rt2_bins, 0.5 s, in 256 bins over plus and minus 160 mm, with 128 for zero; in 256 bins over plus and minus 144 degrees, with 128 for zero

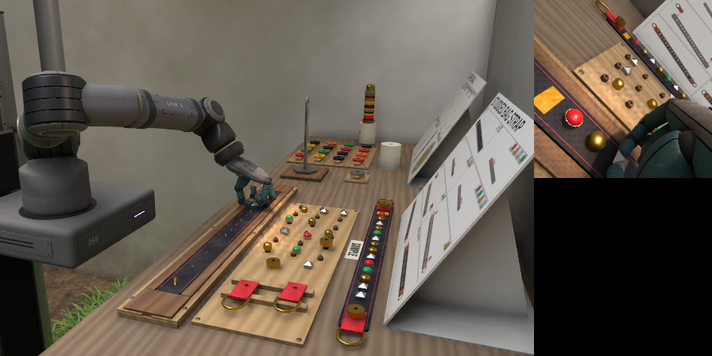R 448 135 795, 0 0 -100, 100 0 0, 4, tips 15 26 91, 15 49 92, 6 37 53. Base. Camera 778 -741 1140, -32 91 -28, 94 33 1

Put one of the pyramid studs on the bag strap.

0 128 128 128 128 128 128 199 127 122 128 127 136 128 128 128 131 128 128 128
